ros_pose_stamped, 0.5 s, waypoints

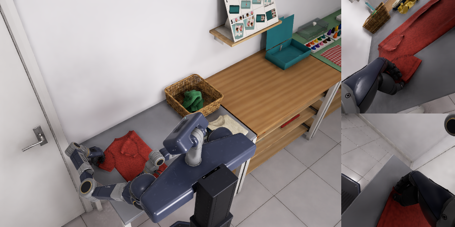R 282 120 816, 0 0 -100, -3 100 0, 7, tips 15 37 124, 21 60 125, 4 59 125, -12 59 122, -28 61 109. L 601 220 815, 0 0 -100, -7 100 0, 12, tips 15 -31 124, 21 -58 125, 4 -57 125, -13 -58 122, -28 -61 109. Base. Camera -525 524 2389, 55 -41 -73, -60 -80 0
right_pose: {position: {x: 0.2818, y: 0.1204, z: 0.8157}, orientation: {x: 0.015, y: -1.000, z: 0.001, w: 0.000}}
right_gripper: {position: 0.0075}
right_thumb: {thumb_x: 0.0150, thumb_y: 0.0369, thumb_z: 0.1241}
right_index: {index_x: 0.0208, index_y: 0.0602, index_z: 0.1253}
right_middle: {middle_x: 0.0040, middle_y: 0.0585, middle_z: 0.1250}
right_ring: {ring_x: -0.0124, ring_y: 0.0594, ring_z: 0.1218}
right_little: {little_x: -0.0278, little_y: 0.0614, little_z: 0.1092}
left_pose: {position: {x: 0.6008, y: 0.2197, z: 0.8151}, orientation: {x: 0.036, y: -0.999, z: 0.000, w: 0.000}}
left_gripper: {position: 0.0118}
left_thumb: {thumb_x: 0.0151, thumb_y: -0.0310, thumb_z: 0.1242}
left_index: {index_x: 0.0208, index_y: -0.0585, index_z: 0.1246}
left_middle: {middle_x: 0.0042, middle_y: -0.0571, middle_z: 0.1246}
left_ring: {ring_x: -0.0129, ring_y: -0.0580, ring_z: 0.1220}
left_little: {little_x: -0.0279, little_y: -0.0614, little_z: 0.1092}
base: {forward: 0.0000, left: 0.0000, turn_left: 0.000}

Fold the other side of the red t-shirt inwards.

right_pose: {position: {x: 0.2819, y: 0.1178, z: 0.8122}, orientation: {x: 0.015, y: -1.000, z: 0.001, w: 0.001}}
right_gripper: {position: 0.0000}
right_thumb: {thumb_x: 0.0149, thumb_y: 0.0431, thumb_z: 0.1242}
right_index: {index_x: 0.0208, index_y: 0.0511, index_z: 0.1255}
right_middle: {middle_x: 0.0039, middle_y: 0.0499, middle_z: 0.1253}
right_ring: {ring_x: -0.0124, ring_y: 0.0485, ring_z: 0.1219}
right_little: {little_x: -0.0277, little_y: 0.0514, little_z: 0.1093}
left_pose: {position: {x: 0.6002, y: 0.2164, z: 0.8118}, orientation: {x: 0.036, y: -0.999, z: -0.002, w: 0.002}}
left_gripper: {position: 0.0000}
left_thumb: {thumb_x: 0.0150, thumb_y: -0.0394, thumb_z: 0.1244}
left_index: {index_x: 0.0207, index_y: -0.0508, index_z: 0.1250}
left_middle: {middle_x: 0.0042, middle_y: -0.0493, middle_z: 0.1251}
left_ring: {ring_x: -0.0129, ring_y: -0.0472, ring_z: 0.1212}
left_little: {little_x: -0.0271, little_y: -0.0515, little_z: 0.1093}
base: {forward: -0.0001, left: -0.0001, turn_left: 0.000}
